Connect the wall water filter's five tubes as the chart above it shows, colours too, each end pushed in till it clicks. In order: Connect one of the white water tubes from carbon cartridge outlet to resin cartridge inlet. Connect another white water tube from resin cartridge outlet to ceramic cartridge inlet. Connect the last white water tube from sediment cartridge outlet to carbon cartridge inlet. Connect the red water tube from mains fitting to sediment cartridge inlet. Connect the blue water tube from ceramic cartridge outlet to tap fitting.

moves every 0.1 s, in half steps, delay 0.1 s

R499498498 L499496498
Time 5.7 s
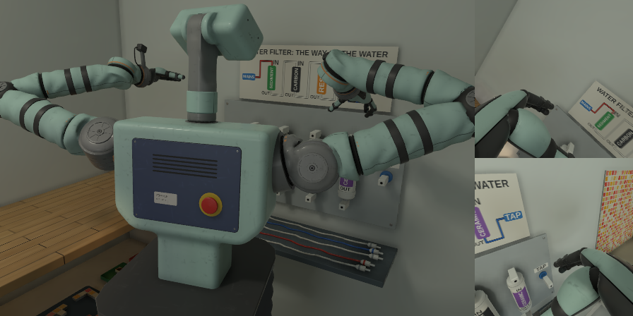C516 R576539507488566574599507509080t513490603i518589604m503590605e609526423 L455523553595514527528494404081t513510603i518411604m503411605e356533487

B500501494
L500498497 B500504480
B499507463
B499509450
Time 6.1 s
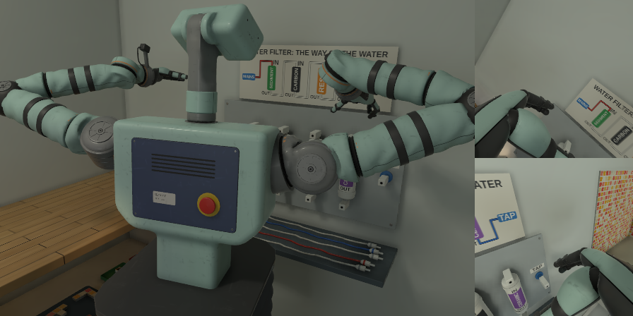C516 R578539501493566575600507503080t513490603i518589604m503590605e606526416 L461523554597514521522494403081t513510603i518411604m503411605e357533495

B499510443
B499510443
B499509451
B500506466
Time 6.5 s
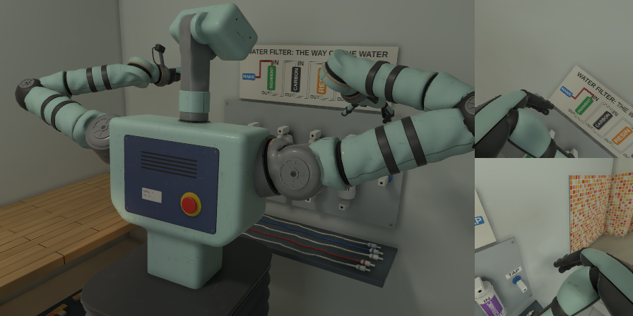C516 R581539486505566575599507487080t513490603i518589604m503590605e595526396 L474523557599513505506494400081t513510603i518411604m503411605e363533516

B500503484
R504498498
L503496497
hold
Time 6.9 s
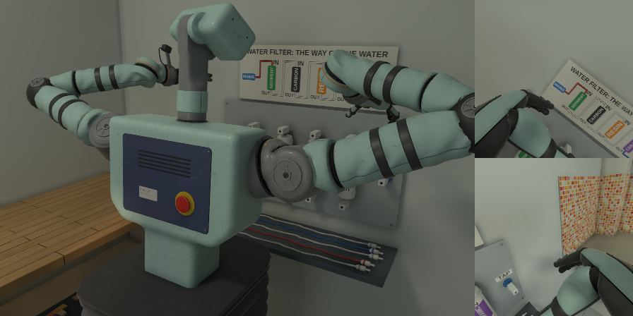C516 R582539483507566575598507484080t513490603i518589604m503590605e593526393 L477523558599514502503494400081t513510603i518411604m503411605e364533519

hold
hold
hold
hold
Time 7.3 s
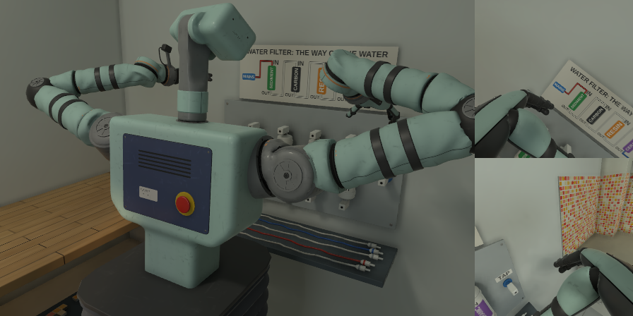C516 R582539483507566575598507484080t513490603i518589604m503590605e593526393 L477523558599514502503494400081t513510603i518411604m503411605e364533519

hold
E501499
E516491
E542478
E568464
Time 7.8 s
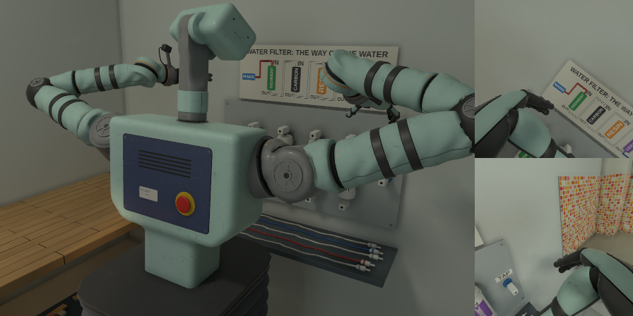C516 R582539483507566575598507484080t513490603i518589604m503590605e593526393 L477523558599514502503494400081t513510603i518411604m503411605e364533519

E577460
E562467
hold
hold
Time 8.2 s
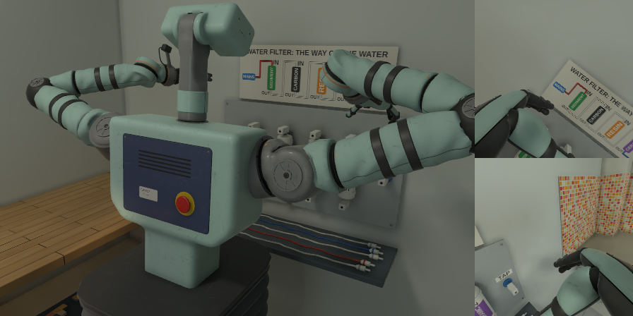C516 R582539483507566575598507484080t513490603i518589604m503590605e593526393 L477523558599514502503494400081t513510603i518411604m503411605e364533519

hold
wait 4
Lm500501500
Li498500500m500513500
Li497500500m500540488
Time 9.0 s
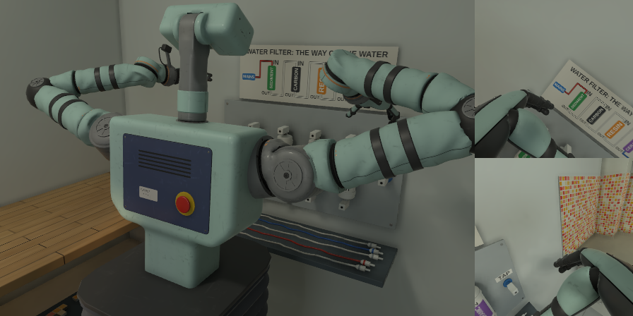C516 R582539483507566575598507484080t513490603i518589604m503590605e593526393 L477523558599514502503494400081t513510603i518411604m503411605e364533519

Li496500500m501547471
Li497500500m502537460
Li498500500m502517468
hold
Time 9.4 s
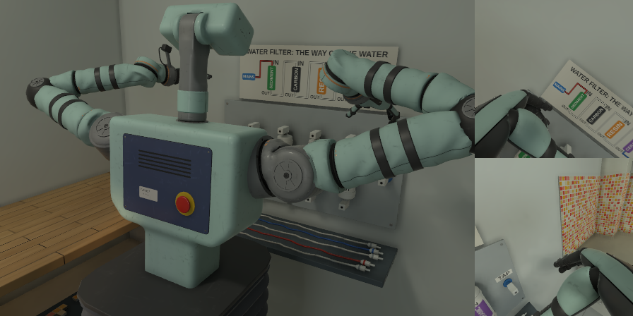C516 R582539483507566575598507484080t513490603i518589604m503590605e593526393 L477523558599514502503494400062t513510603i514411604m505461573e364533519

hold
Lm500500498
Rm500499500
Ri498500500m500487500
Ri497500500m500460488
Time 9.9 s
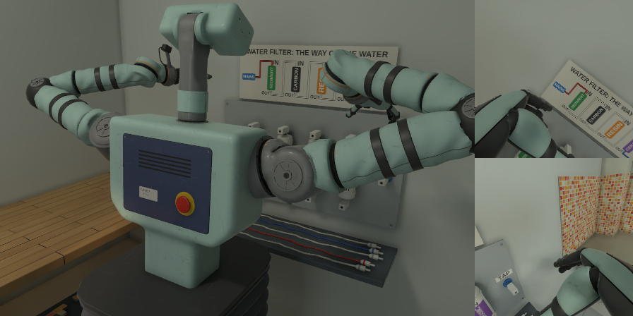C516 R582539483507566575598507484080t513490603i518589604m503589605e593526393 L477523558599514502503494400061t513511603i513411604m505463562e364533519

Ri496500500m501453471
Ri497500500m502463460
Ri498500500m502483468
hold
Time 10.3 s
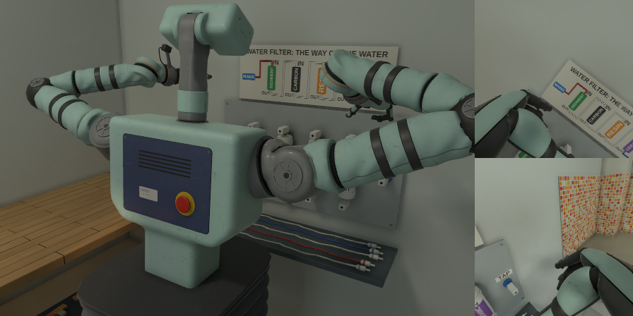C516 R582539483507566575598507484062t513490603i514589604m505539573e593526393 L477523558599514502503494400061t513511603i513411604m505463562e364533519

hold
Rm500500498
L497500499501500502500
L490508510504496507500
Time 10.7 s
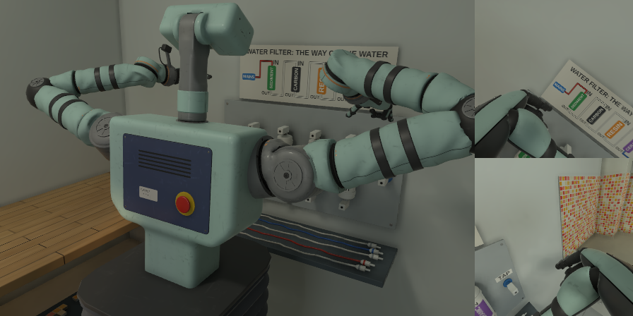C516 R582539483507566575598507484061t513489603i513589604m505537562e593526393 L477523558599514502503494400061t513511603i513411604m505463562e364533519

L477526527512488516500
L460548546519482528500e488520491
L440570560521478541500e484534488
L421594571523474556500e480544486
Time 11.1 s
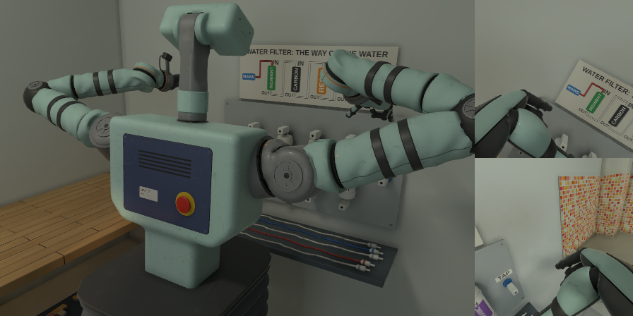C516 R582539483507566575598507484061t513489603i513589604m505537562e593526393 L468534568593533517515508401061t513511603i513411604m505463562e362538517

L405618571525472571500e482550485
L392644565521476585500e484562484
L385664548512482597500e483574482
L382678527504490606500e488580484
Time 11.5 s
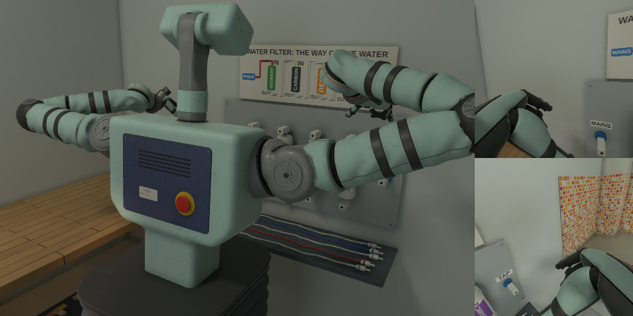C516 R582539483507566575598507484061t513489603i513589604m505537562e593526393 L447562582562570537519532407061t513511603i513411604m505463562e358548514

L387682505496498609500e495592480
L401678485487504605500e505610481
L432666475480510593500e523634484
L481644472476512570500e552654493
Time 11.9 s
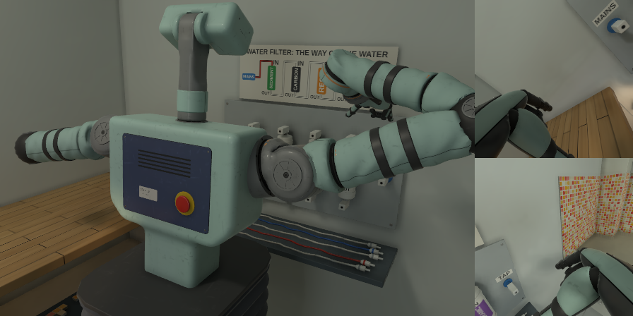C516 R582539483507566575598507484061t513489603i513589604m505537562e593526393 L422603583495594534491533406061t513511603i513411604m505463562e357570509

L533614474477514548500e579654505
L577586476481518534500e599638515
L603562478485522525500e611618519
L613540476488524519500e613594520
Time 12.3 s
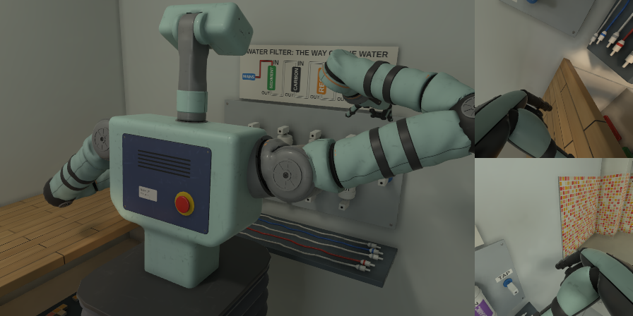C516 R582539483507566574598507484061t513489603i513589604m505537562e593526393 L431627577465591522471512405061t513511603i513411604m505463562e373602509

L610522475491526517500e608570518
L599506475495524515500e594550515
L579498477497520511500e575532510
L554494485499516505500e552518507
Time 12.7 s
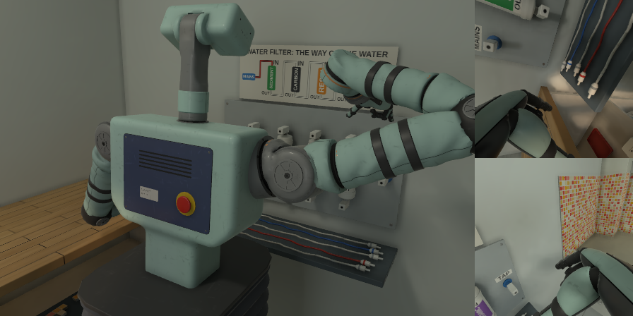C516 R582539483507566574598507484061t513489603i513589604m505537562e593526393 L454631572458587524453502412061t513511603i513411604m505463562e396619513

L527494491499508503500e525508504
Le508502502
L499498498
hold
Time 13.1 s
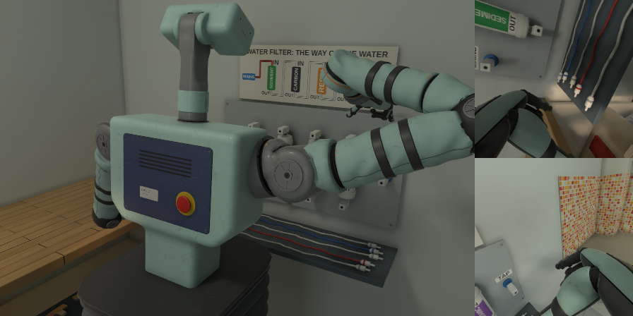C516 R582539483507566575598507484061t513489603i513589604m505537562e593526393 L460631570457586526448500414061t513511603i513411604m505463562e404621514

hold
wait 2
L496494498
hold
hold
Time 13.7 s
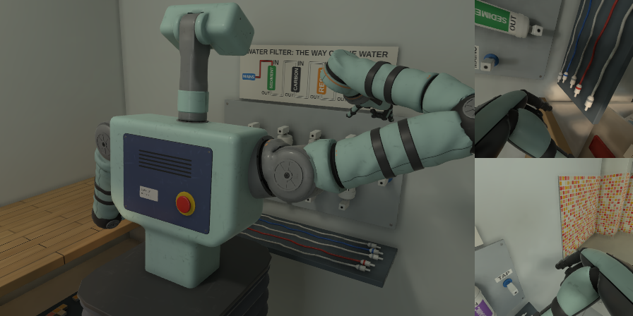C516 R582539483507566575598507484061t513489603i513589604m505537562e593526393 L460630570457586526448500414061t513511603i513411604m505463562e404621514

hold
R497498499
R498502501501498506500
R498508504504498514500
R495516507508498521500
R493522511510496529500
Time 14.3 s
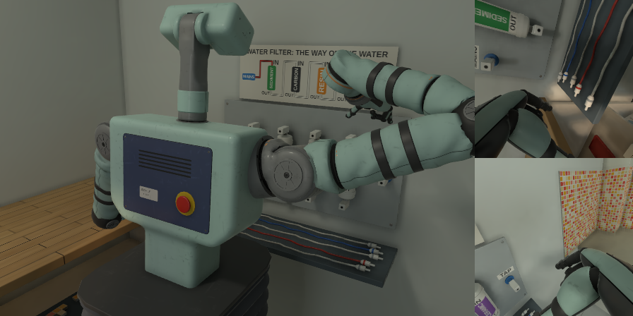C516 R582541484503566575598513485061t513489603i513589604m505537562e594527393 L459630570457586526448500414061t513511603i513411604m505463562e404621514

R488526516513494539500
R483530519517492550500
R476530523520492562500e515558489
R469526527525494576500
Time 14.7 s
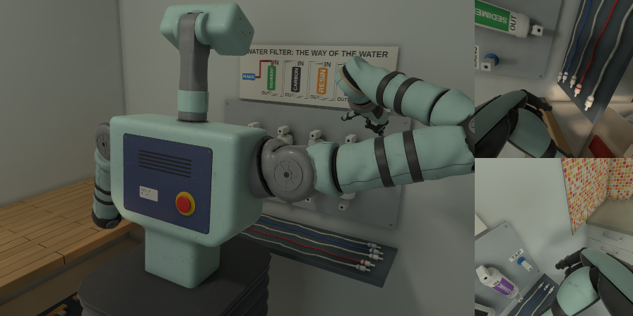C516 R578548489478553582588547493061t513489603i513589604m505537562e596537390 L459630570457586526448500414061t513511603i513411604m505463562e404621514

R463518533530496587500
R460506535530500600500e510574497
R462492534531502614500e506578499
R473478534534506626500e502590499
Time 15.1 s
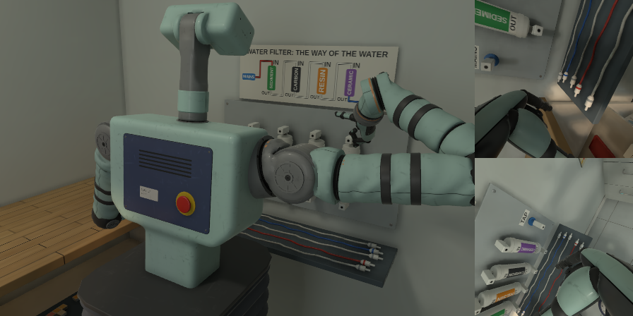C516 R571550496456516588546588508061t513489603i513589604m505537562e598548390 L460630570457586526448500414061t513511603i513411604m505463562e404621514

R490466534532510639500e499598505
R515462533527512651500e495604515
R542468533524514662500e488606519
R569490536519516669500e482606524 L497498499
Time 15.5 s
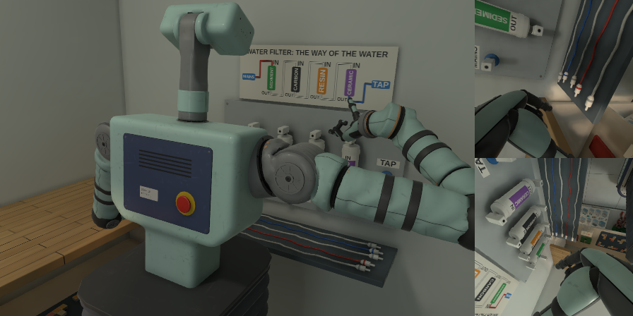C516 R570542504480456588451582530061t513489603i513589604m505537562e598568391 L460630570457586526448500414061t513511603i513411604m505463562e404621514

R588522539512514673500e475604533
R595564544504514675500e469602539
R583610551497516675500e463596544
R556654553491518672500e457592550
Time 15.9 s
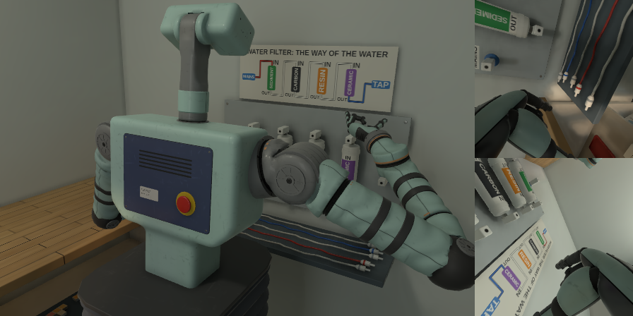C516 R591548512550470581414474543061t513489603i513589604m505537562e594590398 L459630570457586526448500414061t513511603i513411604m505463562e404621514

R517686553481518663500e454582552
R485690541473524641500e456568548
R480660509465534594500e462548538
R490622478456538551500e470534524
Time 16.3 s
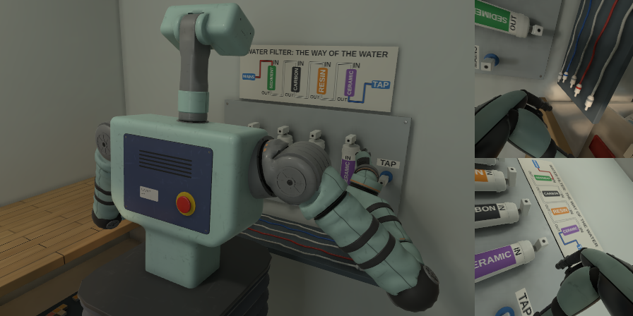C516 R598588523551548571497418558061t513489603i513589604m505537562e584608409 L459630570457586526448500414061t513511603i513411604m505463562e404621514

R497596458450536529500e474524520
R493584448449532520500e476522518
R485574446451528515500e476522518
R481562447451522512500e476520518
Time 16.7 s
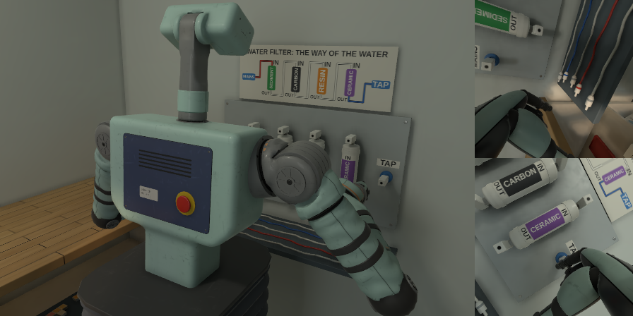C516 R596613515547581535536446576061t513489603i513589604m505537562e577615412 L459630570457586526448500414061t513511603i513411604m505463562e403621514

R479548448454516508500e478518517
R478538450456512504500e480518516
R478530455460508502500e480516516
R481520460466506501500e483512514
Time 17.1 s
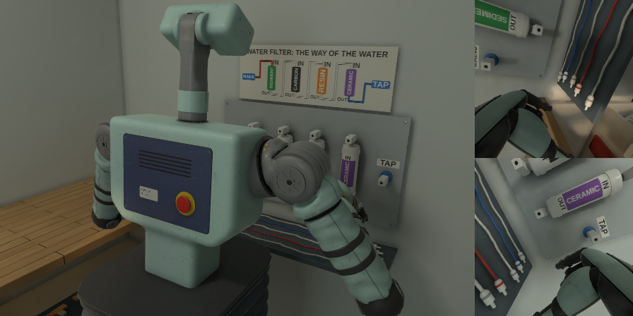C516 R592626502544590500549476584061t513489603i513589604m505537562e573619415 L459630570457586526448500414061t513511603i513411604m505463562e404622514

R484514465472504500500e484510512
R488508472477502500500e487510510
R491504480482502501500e490508510
R493502488488500500500
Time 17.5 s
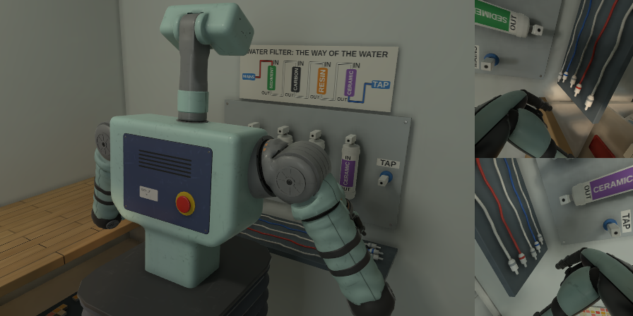C516 R588630494543588478552497585061t513489603i513589604m505537562e569621417 L459630570457586526448500414061t513511603i513411604m505463562e404622514

R496498493493500500500
hold
hold
hold
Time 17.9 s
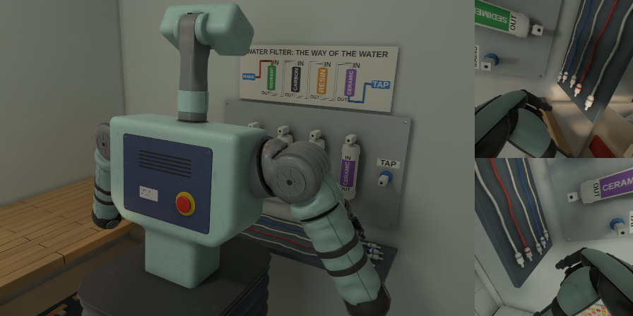C516 R587631492543587474552500585061t513489603i513589604m505537562e568622418 L459630570457586526448500414061t513511603i513411604m505463562e404621514

hold
hold
R498496497
hold
R501496497
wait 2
